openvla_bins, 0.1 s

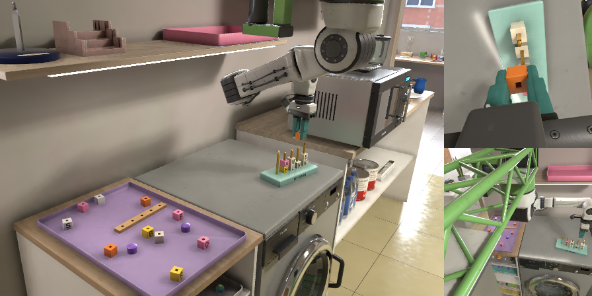R 294 -53 1487, -3 94 35, 67 28 -69, 23. Base. Camera 624, 3 -93 -35

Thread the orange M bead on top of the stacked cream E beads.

134 126 132 128 129 128 39 128 128 128
